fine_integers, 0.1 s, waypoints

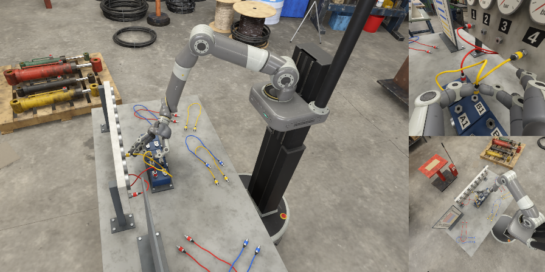R 667 -37 966, 53 68 -51, 78 -62 -1, 8, tips 0 -17 158, 30 93 177, 0 14 162, -30 93 177. Base. Camera 835 868 1989, -32 -65 -69, -93 37 8
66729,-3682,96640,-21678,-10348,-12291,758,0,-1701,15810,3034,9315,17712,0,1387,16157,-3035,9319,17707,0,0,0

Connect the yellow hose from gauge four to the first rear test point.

66381,-3737,94933,-21763,-10815,-12255,0,0,-701,15143,3034,9406,17615,0,-129,15244,-3034,9413,17609,0,-1,-2
